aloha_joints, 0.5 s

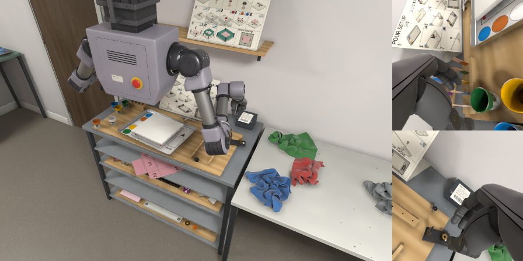R joints -13 22 131 16 -84 14, 381 -329 252, -9 0 -100, 100 0 -9, 21, tips 15 29 124, 22 65 125, 5 65 125, -11 40 66, -27 38 59. L joints 5 43 72 80 -58 -97, 470 521 125, 34 17 -93, -44 90 0, 60, tips 15 -9 124, 24 -84 125, 5 -85 125, -11 -40 66, -27 -38 59. Torso joints 737. Base. Camera -763 -566 1019, 73 30 -61, 39 -92 2
[0.096, 0.745, 1.262, 1.394, -1.014, -1.687, 0.63, 0.015, -0.009, 0.124, 0.024, -0.084, 0.125, 0.005, -0.085, 0.125, -0.011, -0.040, 0.066, -0.027, -0.038, 0.059, -0.228, 0.388, 2.287, 0.276, -1.469, 0.252, 0.22, 0.015, 0.029, 0.124, 0.022, 0.065, 0.125, 0.005, 0.065, 0.125, -0.011, 0.040, 0.066, -0.027, 0.038, 0.059, 0.737, 0.000, 0.000, 0.000]

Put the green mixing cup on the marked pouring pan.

[0.257, 0.614, 0.943, 1.355, -1.002, -1.910, 0.63, 0.015, -0.009, 0.124, 0.024, -0.084, 0.125, 0.005, -0.085, 0.125, -0.012, -0.040, 0.065, -0.027, -0.038, 0.059, -0.228, 0.388, 2.287, 0.277, -1.469, 0.253, 0.22, 0.015, 0.028, 0.124, 0.022, 0.066, 0.125, 0.005, 0.066, 0.125, -0.012, 0.040, 0.066, -0.027, 0.038, 0.059, 0.737, 0.000, 0.000, 0.000]
